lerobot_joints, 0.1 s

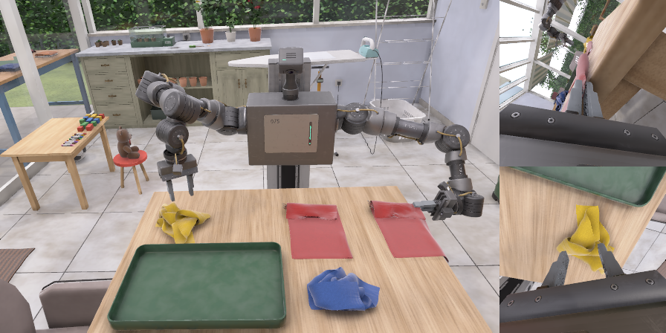R joints 135 37 -125 92 -84 34 105, 530 -360 153, 0 0 -100, 50 -86 0, 51. L joints 54 80 -107 83 70 78 -151, 386 436 5, 14 -99 7, -22 -10 -97, 5. Torso joints 493. Base. Camera 1459 -66 756, -88 -7 -48, -6 100 -4
{"right_j1.pos": 134.6, "right_j2.pos": 37.1, "right_j3.pos": -125.3, "right_j4.pos": 91.9, "right_j5.pos": -84.0, "right_j6.pos": 33.7, "right_j7.pos": 105.5, "right_grip.pos": 46, "left_j1.pos": 53.9, "left_j2.pos": 79.7, "left_j3.pos": -107.2, "left_j4.pos": 83.1, "left_j5.pos": 69.9, "left_j6.pos": 77.5, "left_j7.pos": -150.5, "left_grip.pos": 5, "t1.pos": 493.3, "forward.pos": 0.0, "left.pos": 0.0, "turn_left.pos": 0.0}

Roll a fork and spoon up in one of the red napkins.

{"right_j1.pos": 134.6, "right_j2.pos": 37.1, "right_j3.pos": -125.3, "right_j4.pos": 91.9, "right_j5.pos": -84.0, "right_j6.pos": 33.7, "right_j7.pos": 105.5, "right_grip.pos": 46, "left_j1.pos": 52.2, "left_j2.pos": 79.9, "left_j3.pos": -103.8, "left_j4.pos": 83.4, "left_j5.pos": 67.2, "left_j6.pos": 78.2, "left_j7.pos": -141.6, "left_grip.pos": 4, "t1.pos": 493.3, "forward.pos": 0.0, "left.pos": 0.0, "turn_left.pos": 0.0}
